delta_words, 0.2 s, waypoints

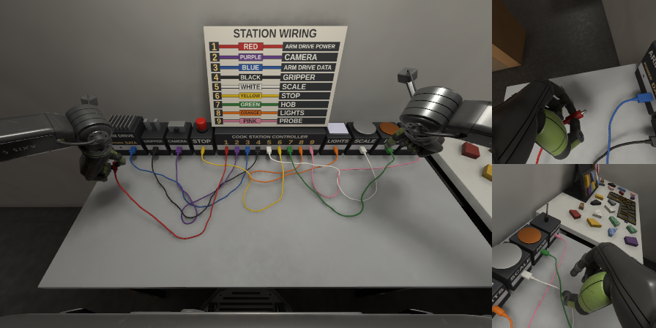R 419 388 378, -3 94 34, 100 0 9, 15, tips 15 25 124, 15 68 126, 6 43 74, -10 40 66, -21 39 60. L -392 471 358, 16 93 32, 91 -27 31, 0, tips 18 -35 106, 19 -57 108, 6 -45 62, -10 -43 56, -22 -42 51. Base. Head 0 51. Camera 1414, 0 78 62, 100 0 0

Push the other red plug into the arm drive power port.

R right 0 open 1t500500500i500500500m500500500r500500499l501500500 L left 35 down 35 away 25 tipaway 1 cw 12 tipright 1 open 1t502485491i503515490m500500500r500500500l501500500 B500500500
